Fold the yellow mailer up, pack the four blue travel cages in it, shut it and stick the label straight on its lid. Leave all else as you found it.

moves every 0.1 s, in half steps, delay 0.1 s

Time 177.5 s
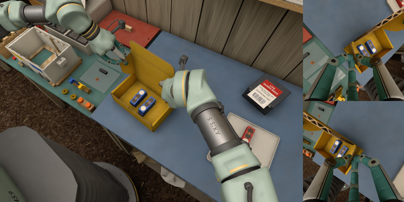C562 R508638328488587547573540444002t500489646i506505646m497506646e528575232 L467637364548587496567460437001t500510647i508495646m498493647e368593372

R489502504500502503500t500519489 L504502491t500480488
hold
hold
hold
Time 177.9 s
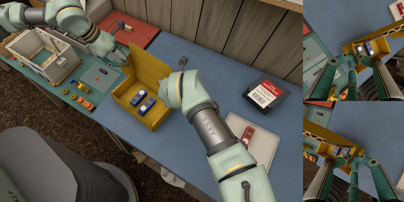C562 R507638329489587548567542439002t500488647i506505646m496505646e528575232 L467638363549587497571458444002t500511647i508495646m498493647e368594372

R485504497502500501500e500500500 L501504488500504497500
R477508491504504501500 L496508482
R470512483506504499500 L492514474502502494500
R468518479508500496500 L487518471505502494500
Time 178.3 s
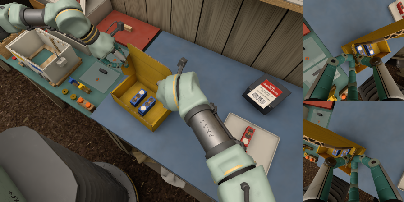C562 R506638328490587549566542438002t500488647i506505646m496505646e528575232 L466638362549587497571458443002t500511647i508495646m498494647e368594372

R469522477509498494500 L482522467507504490500
R469528475509496494500 L479528467507504490500
R472532474512494491500 L478532469510508490500
R473534475512490487500 L479534472514510491500
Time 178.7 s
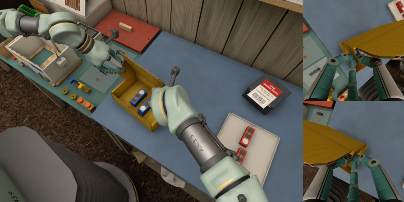C562 R502642324494585553567543439001t500488647i506505646m496504646e529576228 L463642358554584501569457441001t500511647i508495646m498494646e364597372

R478536476513486482500 L479534475520516490500
R482536477513482480500 L481534479521518488500
R485534479513480475500 L481534481526520489500
R487534481514480471500 L483532485528520489500
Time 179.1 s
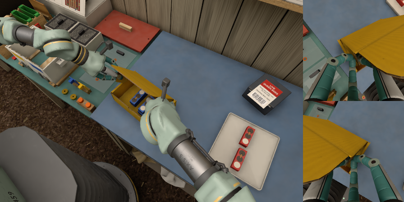C562 R499647320499581559575539447001t500488647i506505645m496504645e530580225 L460647354559580507562461432001t500511647i508495646m498495646e359601371

R490532483517480473500 L485530487528520489500
R491530486518480479500 L488528489523520485500
R494530488517482487500 L490528490516518485500
R493530490515484493500 L493528490509516484500
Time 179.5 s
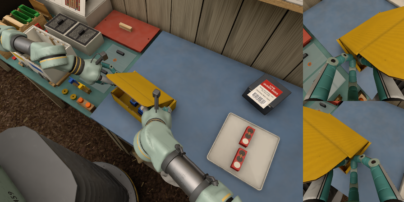C562 R498652317504574567586532459001t500487647i506505645m496503645e531586222 L457652353566574513552468421001t500512647i507495646m498495646e354605371

R493528492514486498500 L493526492503514485500
R495526494513488502500 L496522492500512487500
Rm521487483e501522481 L496516495499510492500
hold
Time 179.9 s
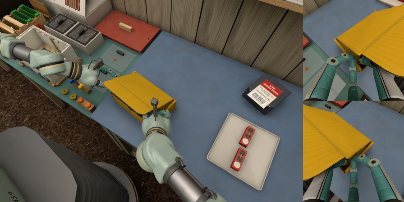C562 R497656316501568573588533467002t500486647i506505645m496503645e531593217 L456656352572568511544467417002t500513648i507495646m497496646e348611369

hold
hold
R502502497t500516491i483489488m516490488 Lt500479488i479513485m520514484
R505502494t500506498i494496497m506496497 Lt500482490i482511488m517512487
Rt500499500i501500500m499500500 Lt500483491i484510490m515511489
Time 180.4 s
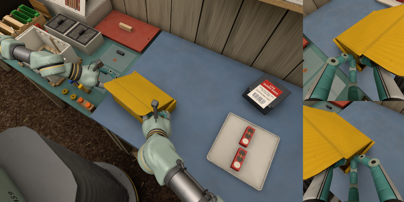C562 R497656316500568574588534468002t500486648i506505645m496503645e531594216 L456657352573568510543466416002t500513648i507495646m497496646e347612369

R504502495t500498500i502502500m498501500 Lt500485492i486509491m513510490
Rt500498499i502502500m497502500 Lt500486493i487508493m512509492
Rt500497499i503503499m497502499 Li488507493m511509492
Rt500489498i510506500m485508500 Lt500487494i489507494
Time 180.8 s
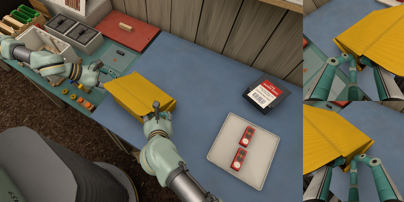C562 R498657315499568573589534469008t500483648i509506646m494504646e531594215 L456657352573568510543466416002t500514648i507495646m497496646e347612369

Rt500488499i512507501m480510500 Lm510508493
Rt500491499i511505501m485508501 Lt500488494i489506494
Ri507503501
Rm494503503
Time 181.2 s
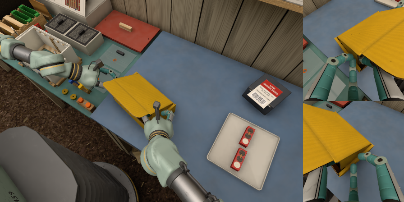C562 R498657315499568574589535469033t500472646i519512646m481511644e531594214 L456656352573568510542466416002t500513648i508496646m497496646e347612369

Rt500501500i499499500m497501502 Li490506494m509508493
R497498500500500500500t500504499i494497498m502499500 Lm509507494
Rt500508498i490494496m506496498
hold
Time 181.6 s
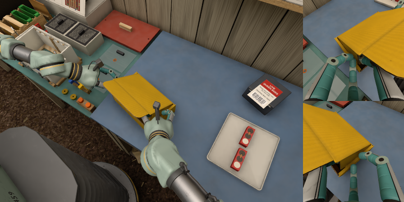C562 R498657315499568574589534470031t500474646i519511646m481512645e531594214 L456656352573568510542466416002t500513648i508496646m497496646e347612369

R498496499i495497498 Li490505495
R498494496t500499500i502501500m499500500
R494490491t500494502i509505503m492505503
R487488481t500490502i513507503m488507503
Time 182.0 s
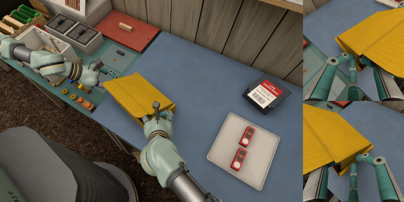C562 R497657315499568574589534470021t500478644i514508643m485509643e531594214 L456656352573568509542466416002t500513648i508496646m497496646e347612369

R479484472t500491502i512506503m489506503
R477482463t500493501m492504502
R481482459t500496501m494503502
R494482454i501501500m498501500
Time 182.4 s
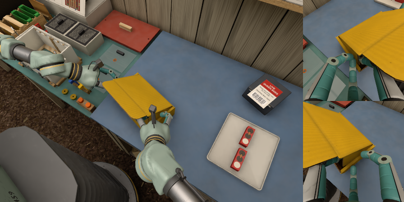C562 R495654311499568574589534470045t500468647i526515646m474515646e532594212 L456656352573568509542466416002t500513648i508496646m497496646e347612369

R510484446e498484442
R530484440t500501500e495478426
R546482437t500498499i504503500m496502500e493472415
R560472452499502504500t500489499i511507500m489506500
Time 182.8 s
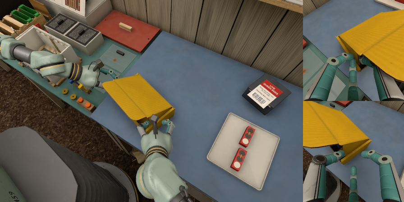C562 R497652302499568574589534469048t500467647i527515646m473516646e531591202 L456657352573568509542466416002t500513648i508497646m497496646e347612369

R567460473497504510500
R564452510492510524500t500492500e496434495 Lt500489495
R558450540488514536500i504502500m497502500
R550450567487518545500e506440566
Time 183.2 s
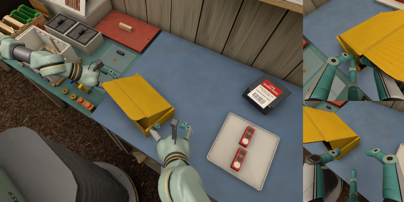C562 R508646298496569572585541466071t500456646i537522646m463521646e530584191 L456657352573568509542466416002t500513648i508496646m497495646e347612369

R541456592482522554500e509476589
R529462616482526561500
R512472636480526567500
R496484644481528570500
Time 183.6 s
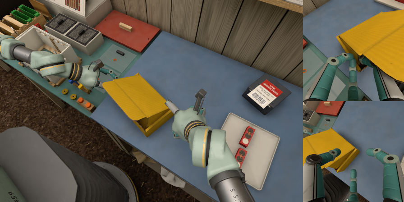C562 R515639314482573566563560451072t500456647i538522646m462522646e531578204 L456657352573568509542466416002t500513648i508497646m497496646e347612369

R479498643481528570500
R468510641481528570500
R456522634482528569500
R449530626482528569500
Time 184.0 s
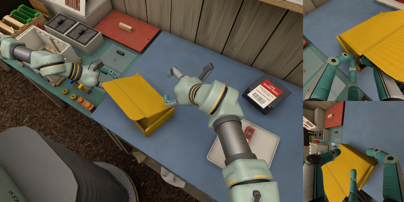C562 R512639339463570561526571435072t500456647i538522646m462522646e529584230 L456657352573568509542466416002t500513648i508497646m497496646e347612369

R440540612480528567500
R437544595481528566500
R437544572483524557500
R443540550488520546500
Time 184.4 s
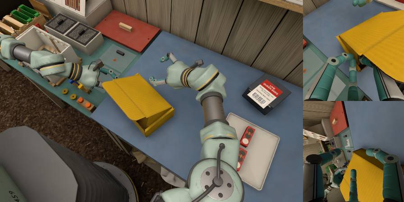C562 R501646358446559561487565425072t500456647i538522646m462522646e521596252 L456657352573568509542466416002t500513648i508497646m497496646e347612369

R461524526493512527500
R481512509498506513500
hold
hold
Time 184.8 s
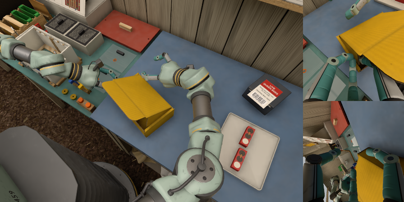C562 R494650363441552562472558424072t500456647i538522646m462522646e516604258 L456657352573568509542466416002t500513648i508497646m497496646e346612369

hold
hold
hold
R501496496
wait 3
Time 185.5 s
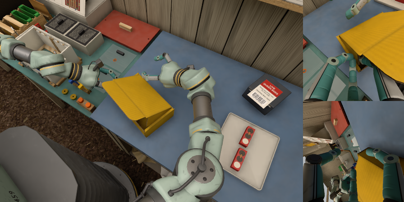C562 R495650363441552562471558424072t500456647i538522646m462522646e516604258 L456657352573568509542466416002t500513648i508497646m497495646e346612369

R498498493500502500500
R496508472500514497500
R491518448500526497500
R484522434501530498500
R480518446
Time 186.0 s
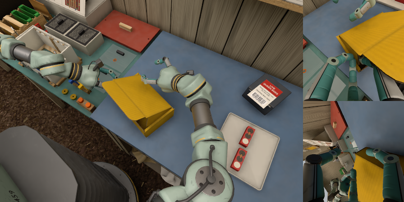C562 R494653358448553567465558427072t500456647i538522646m462522646e520604252 L456657352573568509542466416002t500513648i508497646m497496646e346612369

R481514466503508500500 L498498499t500493497i494503497m505505497
R485512484504502498500 L496498502t500499499i499501499m501501499
R487508491502500497500 L494498505t500501500i501500500m499500500
R492502494502500497500 L494498505t500502500i502499500m498499500
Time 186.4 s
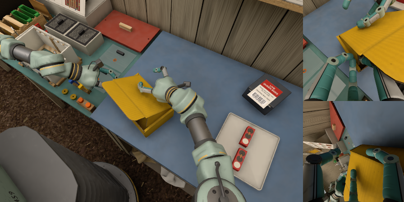C562 R492655353453552571461560430072t500456647i538522646m462522646e524604244 L456657352573568509542466416003t500514648i509497646m497495646e346612369

Lt500503500i503498500m497498500
Lt500505499i505496500m493496500
R500498497 Lt500513498i511492500m484492500
Lt500511498i511492500m484493500
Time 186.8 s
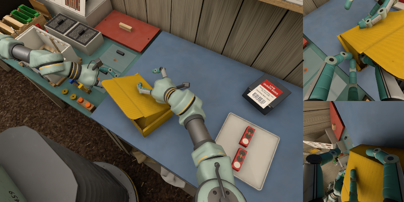C562 R491656352453552571462561430072t500456647i538522646m462521646e524604243 L455657353573568509542466416013t500518648i513494646m492493646e345612368

Lt500506499i508494500
Rm500502500
Lt500504500i506496500m490496501
L495496494m489495501
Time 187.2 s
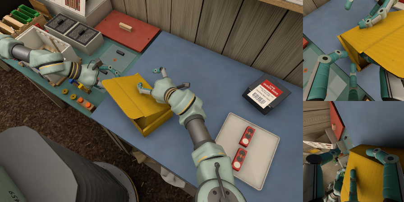C562 R491656352453552571462561430072t500456647i538522646m462521646e524604243 L455657353573568509542466416034t500527646i522487646m481488645e345612368

Rm500503500 L487492491m488495501
L477488483m488496502
L469484477m493498501
L464482478m501501500
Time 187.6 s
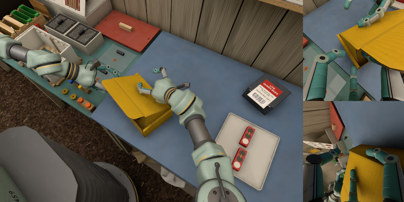C562 R491656353453552571462561430072t500456647i538522646m461521646e524604243 L453656351573568509542466416049t500531646i527485646m470483647e344611368

Rm500504501 L458482486m504502500e464482498
L452482502
L445482521
Rm501504500 L439484539
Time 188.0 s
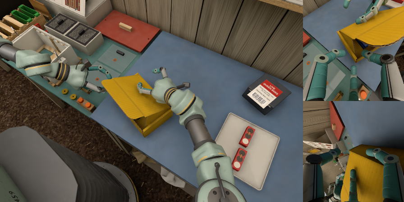C562 R491656352453552571462561430072t500456647i538522646m461521647e524604243 L446653350573568509542466416047t500531646i527485646m472484647e338609368

L442474544499498502500t500494500i494503500m506503500
Rm501504500 L450450530495496506500t500496500i497501500m503501500
L462420501493490517500t500496499i494503498m506503498
L477396463486484532500t500496500i496502500m504502500
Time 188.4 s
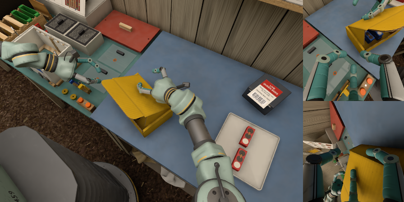C562 R491656353453552571462561430072t500456647i538522646m462521647e524604243 L436648357572569509544465417039t500527646i524486646m476486647e326603365

Rm500505500e498504503 L492388430481476546500t500496500m504502500e603408536
Re498498506 L508392402478472553500e656392541
L523402385476468557500t500496500i497502500m504502500e694382526
L538418374477468558500t500498500i497502499m503502499
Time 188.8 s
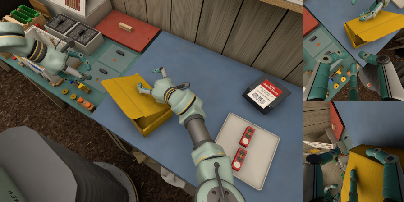C562 R491656353453552571462561430072t500456647i538522646m462522647e524604243 L435631346551585509562470428031t500523646i520488646m480488646e338589370

L553436370477468558500t500499500i499501500m501501500
L567458368478470556500t500499500i498501500m502501500
L578482374477470555500t500496499i495503498m506503498
L587506385477470555500t500499500i500501500m501500500
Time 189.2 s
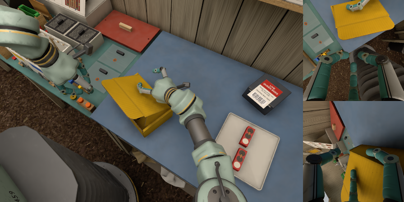C562 R491656353453552571462561430073t500456647i538522646m461522647e524603243 L443621324519598503582485445025t500521646i518489646m482490646e374571369

L586526407476470552500t500497499i496502498m504502498
L576542437480474547500t500501501i502499502m498499502
Rm501504500 L558544466484480535500i501499501m498499501
L532532487490488520500
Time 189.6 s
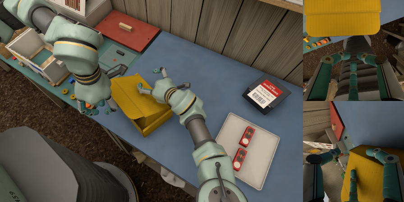C562 R492656352453552571461561430073t500456647i538522646m461522647e524603243 L457626309489599490592506460021t500519646i516491646m485491646e405571358

Rm502504500
hold
hold
hold
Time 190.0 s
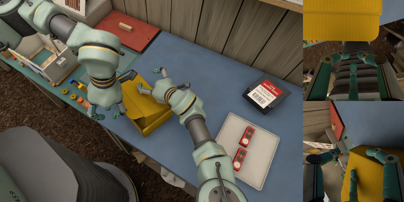C562 R492656352453552571462561430073t500456647i538522646m462522647e524603243 L460629308483598486592511464024t500520647i517490646m483490646e411574354

hold
hold
L499498502
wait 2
L497498500
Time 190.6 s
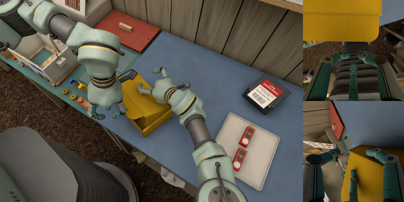C562 R492656352453552571462561430073t500456647i538522646m462522647e524603243 L460629308484598487593510463024t500520647i517490646m483490646e411574354

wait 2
L504504511499502502500
L512510521498504503500
R494498498499502502500 L518516526
R494498498498504503500m502503500 L516520519
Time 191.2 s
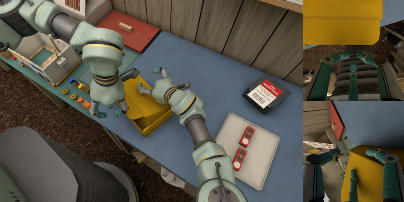C562 R492656352453552571462561430073t500456647i538522646m462522647e524603243 L461630310482597486592511462024t500520647i517490646m483490646e411574354

L510522510
R494498498 L500526503
Rm501503500 L492528497502500497500
L489536494505500494500i502501501
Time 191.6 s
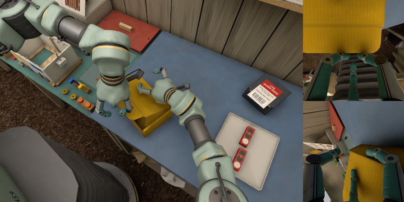C562 R491656352453552572459559430071t500456647i538522646m464522647e524602243 L463634312482597486592512462023t500520647i515489646m483490646e412576354

Rm499503500 L489542494507500490500i503501501
L489546494509500487500t500501500i504501501
Rm498500500 L492548497513500482500
Ri498503500m498498500 L494548498517500477500i505502501
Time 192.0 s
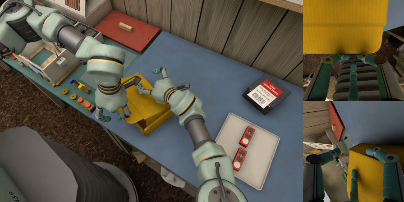C562 R491656352453552571460560430073t500456647i540520646m463525646e524603243 L461641311487599490592509462022t500518646i515489646m483490646e411580355

Rm499497500 L499548502519500474500t500503501
L504546505521500471500i506504502
L508542509523498469500t500505502i507504502e492532507
Ri495505501 L513536512522498467500i507505502e494530505
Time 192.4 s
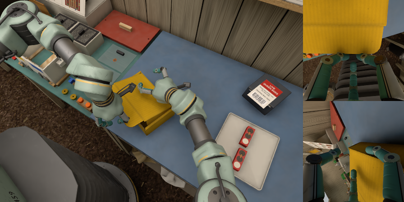C562 R492655353453552571462561431074t500456647i543517646m462522647e524603243 L461649311500600501592500462021t500517645i515487646m483490646e409584357

Ri492509501 L518532513522498467500t500506502e492524507
Ri490510501 L521530515522500467500t500507502i508506501
Ri488511500 L524526518522500467500t500508503i508507501
Ri488511500 L521520515521500471500t500508503i508506501
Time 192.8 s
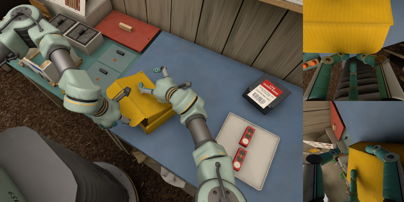C562 R492655353453552571463561430074t500456647i542518647m462522646e524603243 L463654313518597515592489462023t500519646i516489647m483490646e408588358

Ri491509499 L511512508515500479500i508505501
Ri492508499 L502502501507500490500t500502501
Rm501502500 L484484488494500505500t500497499i507503501
Rm501503500 L466466475484500518500t500495498i506502501
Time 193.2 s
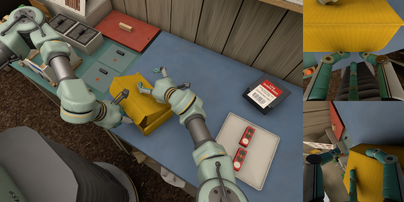C562 R492655352453552571461560430072t500456647i536523647m461520646e524602243 L465657314528593523590482461027t500525648i518493647m483490646e409589357

Ri496505499 L460438470478500526500i505500501
R494500498499502502500m501503500 L463418473477502531500i504500501
Ri498504500 L479408485477502531500
Ri499504500 L492414494477500531500i501500500
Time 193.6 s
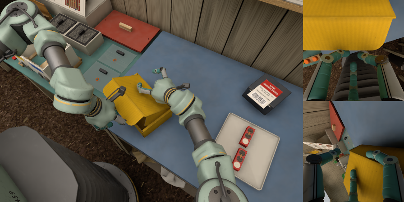C562 R491656352453552571460559430071t500456647i533526646m462522646e524602243 L459647309514598512592491462026t500520647i522494647m483490646e408584358

Ri500504500m501501501 L500438500483500520500i498498500
Ri503500500 Li495497499
Ri504499500 Li495497499
Ri505498501 L496496499499500502500i496498499
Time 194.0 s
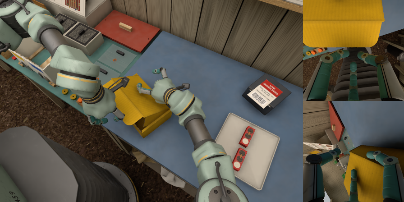C562 R491656352453552571459559430072t500456647i533527646m462523647e524602243 L459638309503600502593498462025t500520646i520491647m483490646e407578357

Ri504496501
hold
Ri501497500m500500499 L498498499
hold
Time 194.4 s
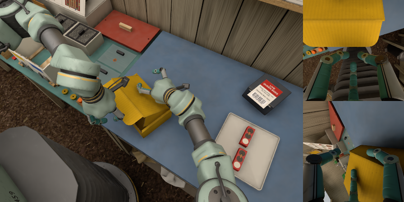C562 R491656352453552571459559430073t500456647i538523647m463523647e524602243 L459638309502600502593498462024t500520646i518490647m483490646e407578357

Rm499500499
R494496501
hold
hold
Rm500499500
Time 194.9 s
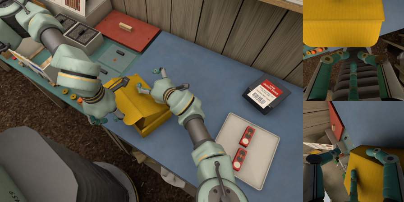C562 R491656352453552571459559430073t500456647i538522647m462523646e524602243 L459638309503600502593498462024t500520646i518490647m483490646e407578357

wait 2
R494496498 L510492510
R491496496499500502500 L523488522499500502500
L538488533
R494498498 L541494535498500503500
